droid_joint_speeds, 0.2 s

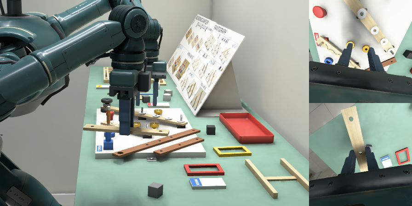R joints 107 91 -82 120 -77 113 -133, 307 -411 139, -1 -1 -100, 25 97 -1, 24. L joints 120 23 -112 110 114 -73 -17, 386 52 73, 0 0 -100, 100 -10 0, 38. Torso joints 244. Base. Camera 260 -1401 442, 10 96 -25, 100 -10 2

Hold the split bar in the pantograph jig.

[0.00, 0.00, 0.00, 0.00, 0.00, 0.00, 0.00, 0.83, 0.28, -0.41, -0.11, 0.13, 0.26, 0.32, 2.24, 0.65, -0.002, 0.000, 0.000, 0.00]
